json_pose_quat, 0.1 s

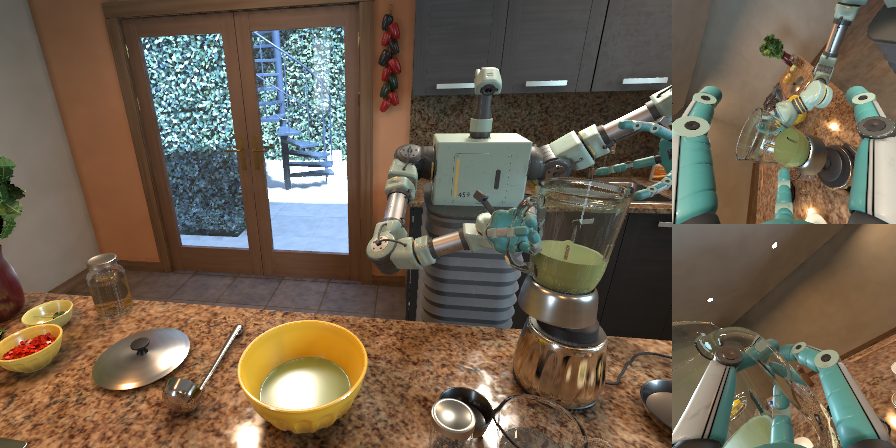R 643 -15 399, 93 1 38, 35 -38 -86, 4, tips 0 -15 147, 3 1 143, -11 1 145. L 437 218 475, 7 -98 -19, -91 1 -42, 142, tips 0 82 147, 71 -41 147, -71 -41 147. Camera 1306 -231 666, -91 -17 -37, -17 98 -3
{"right": {"position": [0.643, -0.015, 0.399], "rotation": [0.467, -0.465, 0.307, -0.686], "gripper": 0.004, "thumb": [0.000, -0.015, 0.147], "index": [0.003, 0.001, 0.143], "middle": [-0.011, 0.001, 0.145]}, "left": {"position": [0.437, 0.218, 0.475], "rotation": [0.322, 0.436, -0.635, 0.550], "gripper": 0.142, "thumb": [0.000, 0.082, 0.147], "index": [0.071, -0.041, 0.147], "middle": [-0.071, -0.041, 0.147]}}

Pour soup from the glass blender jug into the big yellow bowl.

{"right": {"position": [0.645, -0.017, 0.404], "rotation": [0.480, -0.458, 0.347, -0.662], "gripper": 0.017, "thumb": [0.000, -0.024, 0.149], "index": [0.002, 0.001, 0.143], "middle": [-0.024, -0.003, 0.146]}, "left": {"position": [0.437, 0.215, 0.476], "rotation": [0.321, 0.436, -0.636, 0.549]}}
